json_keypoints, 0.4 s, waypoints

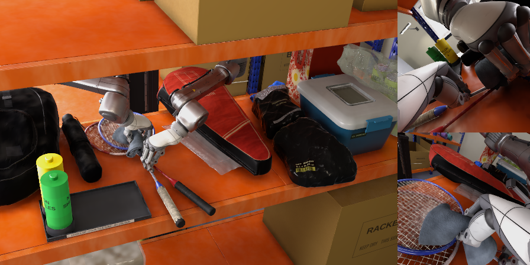R 546 -225 41, -16 -1 -99, -11 99 1, 12, tips 15 28 135, 27 55 136, 8 57 138, -11 55 131. L 680 -233 30, 2 -28 -96, -10 95 -28, 0, tips 18 -45 133, 24 -55 135, 7 -55 136, -11 -54 131. Base. Camera 1938 -735 1064, -73 40 -55, 45 89 5
{"right": {"points": [565.5, -223.2, 159.1, 547.7, -240.6, 40.6, 544.1, -209.1, 40.8], "thumb": [14.8, 28.2, 134.8], "index": [26.6, 55.3, 136.1], "middle": [7.5, 56.9, 138.4], "ring": [-10.6, 54.5, 131.2]}, "left": {"points": [677.7, -199.0, 145.4, 678.7, -223.0, 27.4, 680.8, -242.1, 32.9], "thumb": [17.7, -44.7, 132.8], "index": [24.4, -55.0, 135.4], "middle": [7.1, -55.1, 135.9], "ring": [-11.2, -53.8, 130.5]}, "base": [0.0, 0.0, 0.000]}

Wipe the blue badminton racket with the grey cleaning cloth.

{"right": {"points": [579.7, -227.5, 158.2, 564.4, -238.8, 39.3, 562.9, -218.8, 39.3], "thumb": [21.5, 79.0, 110.5], "index": [17.3, 27.1, 121.1], "middle": [5.2, 37.8, 126.5], "ring": [-10.6, 48.7, 128.4]}, "left": {"points": [678.0, -199.5, 139.3, 678.4, -222.5, 21.1, 680.7, -241.6, 26.5], "thumb": [17.0, -46.9, 132.1], "index": [23.5, -51.0, 133.9], "middle": [6.0, -48.9, 133.7], "ring": [-11.2, -53.1, 130.7]}, "base": [0.0, 0.0, -0.001]}
